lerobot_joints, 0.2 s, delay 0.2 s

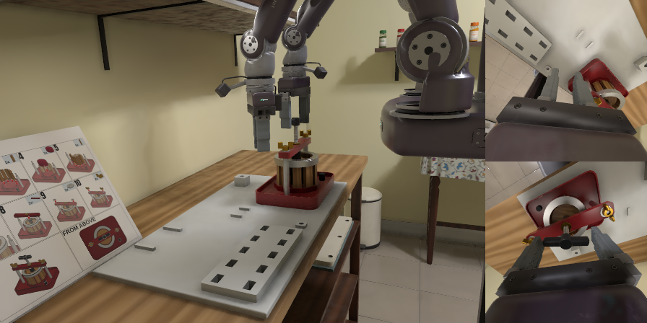R joints -19 10 30 103 0 37 32, 389 -74 1074, -1 0 -100, 22 98 0, 92. L joints -7 12 33 103 0 32 -141, 404 144 1050, 1 0 -100, 53 -85 1, 30. Torso joints 815. Base. Camera 80 936 1222, 42 -88 -24, -91 -42 -5
{"right_j1.pos": -19.4, "right_j2.pos": 10.4, "right_j3.pos": 29.9, "right_j4.pos": 102.7, "right_j5.pos": -0.1, "right_j6.pos": 37.3, "right_j7.pos": 32.0, "right_grip.pos": 98, "left_j1.pos": -7.3, "left_j2.pos": 11.8, "left_j3.pos": 32.5, "left_j4.pos": 102.8, "left_j5.pos": 0.3, "left_j6.pos": 32.5, "left_j7.pos": -140.7, "left_grip.pos": 32, "t1.pos": 815.0, "forward.pos": 0.0, "left.pos": 0.0, "turn_left.pos": 0.0}

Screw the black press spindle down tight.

{"right_j1.pos": -19.3, "right_j2.pos": 10.5, "right_j3.pos": 29.8, "right_j4.pos": 102.6, "right_j5.pos": 0.0, "right_j6.pos": 37.5, "right_j7.pos": -19.5, "right_grip.pos": 56, "left_j1.pos": -7.3, "left_j2.pos": 11.8, "left_j3.pos": 32.5, "left_j4.pos": 102.8, "left_j5.pos": 0.3, "left_j6.pos": 32.5, "left_j7.pos": -140.7, "left_grip.pos": 32, "t1.pos": 815.0, "forward.pos": 0.1, "left.pos": -0.1, "turn_left.pos": 0.0}
